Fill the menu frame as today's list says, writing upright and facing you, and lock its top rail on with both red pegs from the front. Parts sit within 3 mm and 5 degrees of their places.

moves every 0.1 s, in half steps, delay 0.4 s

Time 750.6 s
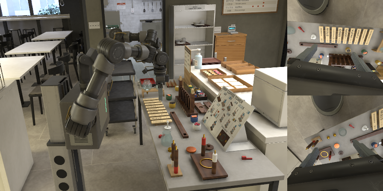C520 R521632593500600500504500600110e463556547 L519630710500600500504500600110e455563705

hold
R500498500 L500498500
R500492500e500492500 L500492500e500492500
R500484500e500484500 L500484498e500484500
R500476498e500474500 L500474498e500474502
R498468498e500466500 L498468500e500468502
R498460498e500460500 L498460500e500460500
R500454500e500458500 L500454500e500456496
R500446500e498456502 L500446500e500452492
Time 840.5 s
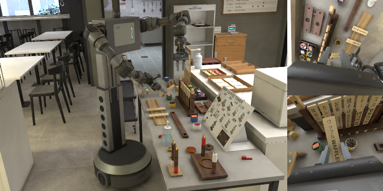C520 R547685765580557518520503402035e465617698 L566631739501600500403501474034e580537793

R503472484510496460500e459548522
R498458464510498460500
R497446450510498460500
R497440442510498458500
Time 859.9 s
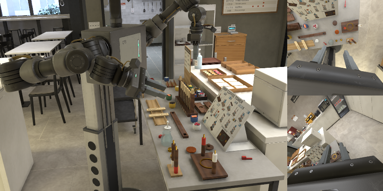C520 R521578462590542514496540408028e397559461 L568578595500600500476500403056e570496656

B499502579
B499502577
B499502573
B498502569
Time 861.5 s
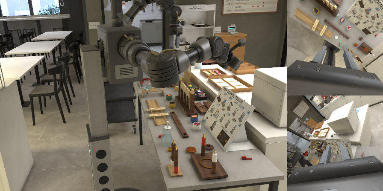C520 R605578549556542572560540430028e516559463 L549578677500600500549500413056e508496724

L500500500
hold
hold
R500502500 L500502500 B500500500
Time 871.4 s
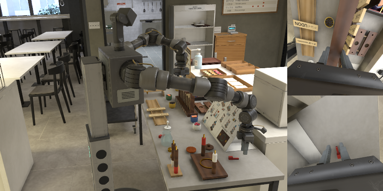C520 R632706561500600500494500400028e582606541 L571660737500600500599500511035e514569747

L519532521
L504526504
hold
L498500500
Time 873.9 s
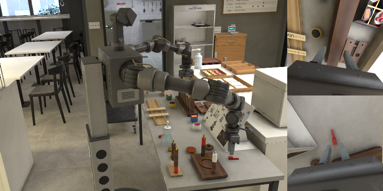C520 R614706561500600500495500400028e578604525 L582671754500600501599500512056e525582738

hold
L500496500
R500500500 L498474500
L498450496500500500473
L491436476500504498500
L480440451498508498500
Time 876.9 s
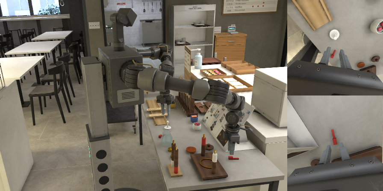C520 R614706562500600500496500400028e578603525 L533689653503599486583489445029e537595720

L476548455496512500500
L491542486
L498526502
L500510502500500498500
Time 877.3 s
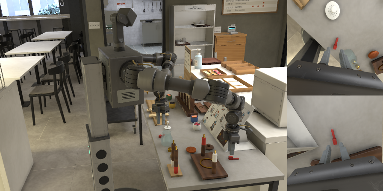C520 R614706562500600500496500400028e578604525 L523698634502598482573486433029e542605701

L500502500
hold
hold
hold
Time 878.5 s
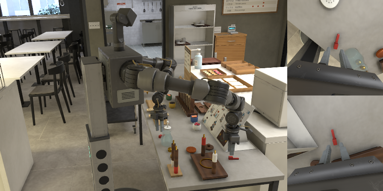C520 R614708561500600500495500400028e578604525 L521707630503598481571485431029e541615696

R500514500 L500514498
hold
L500500500
R498498500500500500472 L500500500500500500471
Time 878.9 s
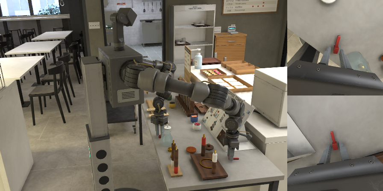C520 R614715562500600499495499400028e578609528 L521714629502598481571485431029e540621695

hold
hold
R500500500
hold
hold
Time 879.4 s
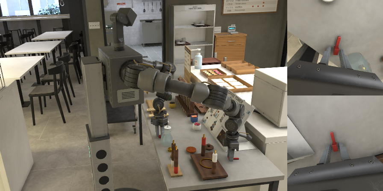C520 R614716562500600499495499400028e578610528 L521715628502598481571485431029e539622695

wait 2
R500474500 L500474500
R498448502 L500448504
R486420507e501442474 L507428524
R469406512 L514422549
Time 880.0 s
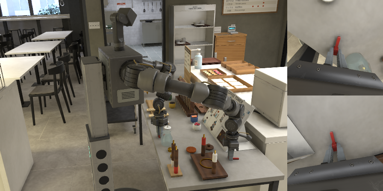C520 R614716562500600500495500400013e578610528 L521715628502598481571485431013e539622695

R463396516 L523418563
R461396518500498502500 L525420565
R461398518 L531416560e491410566
R461398516e493430484 L536412550e485406557
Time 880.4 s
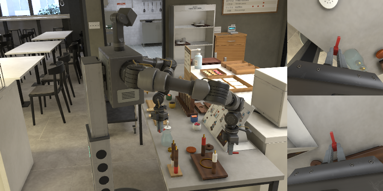C520 R612705562500600500495500400013e578604525 L523704631503598481571485431013e541616696

R461396516500498502500e492414494 L538408544e483406553
R461396516e490408497 L538408542e475412553
R461394518e486404501 L540406542e469412551
R461396516e482408501 L536406540
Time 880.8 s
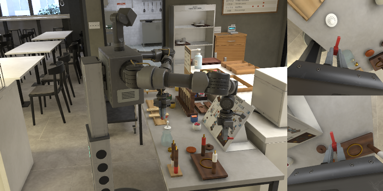C520 R605684566500600500496500400013e577592519 L528687644503598481571485431013e541599710

R463396516500498500500e478416501 L534406536
R463394516e472410503 L534402536
R463396514500498502500e470414506 L532404536
R467394514e464408508 L530404538
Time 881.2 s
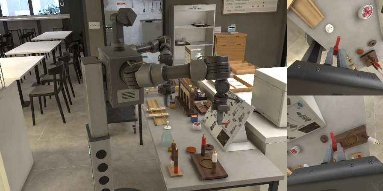C520 R596660570500600500496500400013e574569517 L537666654503598481570485431013e534576723

R469394514e460416508 L526404537
R471392513500498502500e458422506 L526400537
R475396511e453424510 L524400537
R482402509500498500500e453428512 L522400537
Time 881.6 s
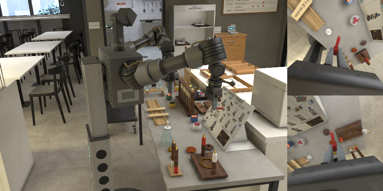C520 R589638573500600500498500400013e568551518 L544646661503598481571485431013e525560731

R486426505e463448510 L518408535
R492446504e472462509 L518412533e458444500
R496472502e484478507 L517432525e462446492
L511452517e474460491
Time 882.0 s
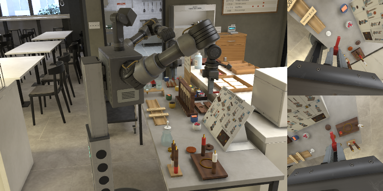C520 R584620575500600500499500400013e561539519 L548628668503598481570485431013e517551734

L508476508e488480493
L504492502
hold
hold
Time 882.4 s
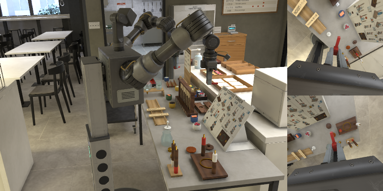C520 R582610575500600500499500400013e554530520 L551611674503598481571485431013e509540735

hold
hold
R500500500
hold
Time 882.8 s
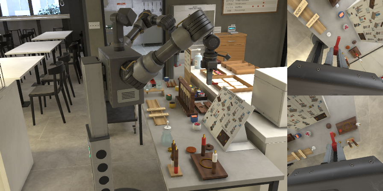C520 R583610575500600500499500400013e554530520 L552609675502598481570485431013e507537734

hold
B499500503
B495500510
B489500522
R496498502 L494498502 B484500534
B478499545
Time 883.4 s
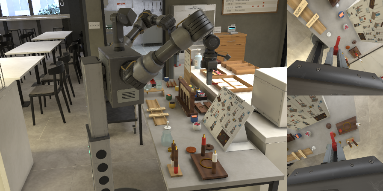C520 R583610575500600500499500400013e554530520 L552609675503598481570485431013e507537734

R494496504 L492498504 B473499555
L494498504 B470498562
B467498568
R500500500500498500500 B464498573
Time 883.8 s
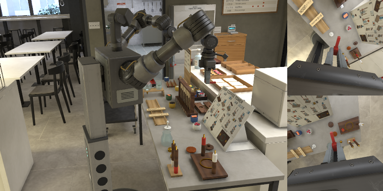C520 R581610583500600500506500400013e555530525 L543610680504598482575485436013e497537735

B462497576
B461497581
B461497579
B462497576
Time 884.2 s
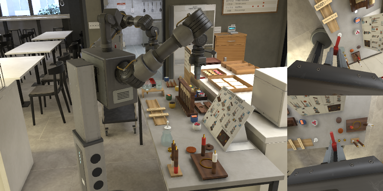C520 R569610606500600500528500404013e558530545 L511610692508598483587485454013e451537736

B464497573
B466498568
B468498562
B472498555
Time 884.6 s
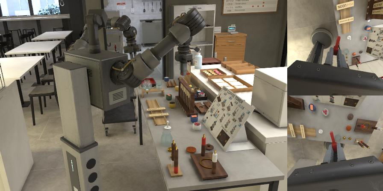C520 R554610625500600500548500412013e556530560 L479609697511598485595485473013e417537729

B477499547
R502500500 B483499535
R504502500 B488499524
R508504500 L508502502 B493499514
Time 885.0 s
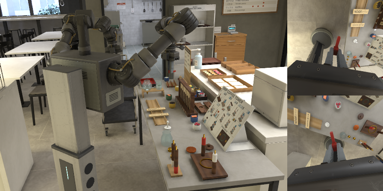C520 R536610639500600500565500424013e551530577 L449609694514598487599485493013e380537713

R506502498500502502500 L508502500 B501499507
B514500513
B528500529
R501504512 L499504512 B541501543
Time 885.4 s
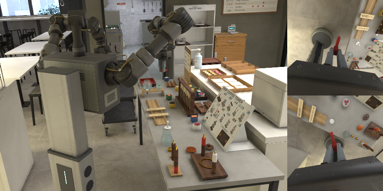C520 R527610644500600500572500430013e547530585 L434609691515598489599485502013e361537701

R497504518 B551502554
B558503562
L496502506498500500500 B561504564
B559503560
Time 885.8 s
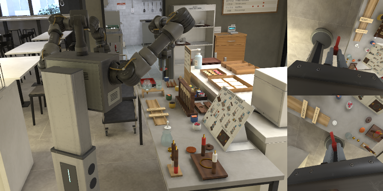C520 R527610654499600501574501433013e549530594 L433609697516598490599485507013e359537703

L498496494 B555503555
B546502547
B534502535
B521501520
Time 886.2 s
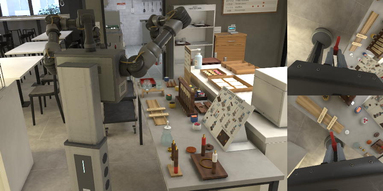C520 R521610699499600499585500447013e553530639 L420610724517598492596485524013e348537714

R501496488 B509501506
R505496486 L505494488 B503501492
R505496488502500500500 B505501482
R504500498 B510500472
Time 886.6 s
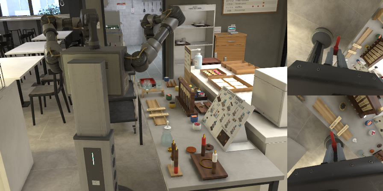C520 R512611729500600499591500458013e551530677 L408610741518598494592485536013e337537723

R504504508 L504504508 B514500463
B518500454
R502502502 B521500447
B524499439
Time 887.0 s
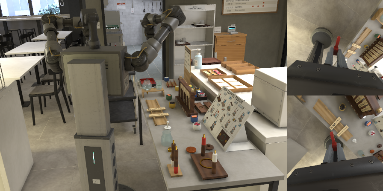C520 R515609726500600500590500456013e552530679 L412609741518598494593485534013e338537727

L504498494 B527499431
R504500496 B529498426
B531498422
B531498420
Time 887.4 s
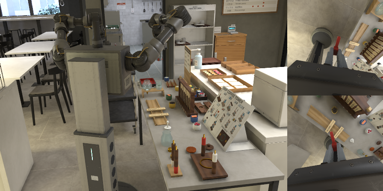C520 R532610721500600500582500442013e561530666 L433609753517598491597485518013e359537750

B533498417
B533498415
B533498417
B532497417
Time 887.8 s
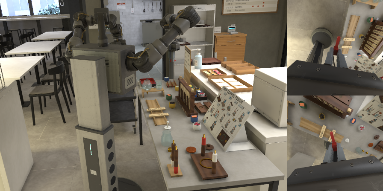C520 R551610709500600500569500428013e568531652 L460610760515598488599485499013e383537768

B532497419
B529498426
B527498432
B525498436
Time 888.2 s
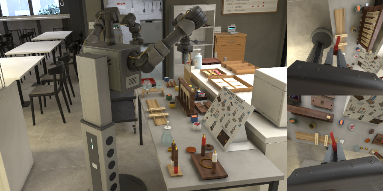C520 R571610690500600500549500413013e574531631 L495609761511598485596485475013e422537788

B523498443
R498498500 B520499452
B516499462
B513499470
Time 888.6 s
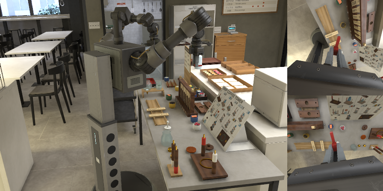C520 R585610669499600500529500404013e574531610 L526610755507598482588485455013e461537798

R496498502 L494498504 B509499478
B505499488
R498498502
hold
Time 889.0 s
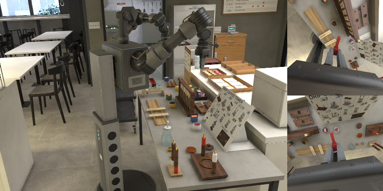C520 R591610655499600500516500401013e572531597 L545610748505598482581485443013e489537799

hold
hold
hold
hold
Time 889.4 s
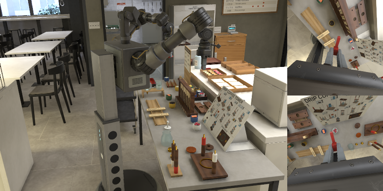C520 R592610652500600500513500401013e571531593 L549609746505598482579485441013e496537799

hold
hold
R491514518 L499518518502508500500 B500500500
R486530539 L500540536502518502500
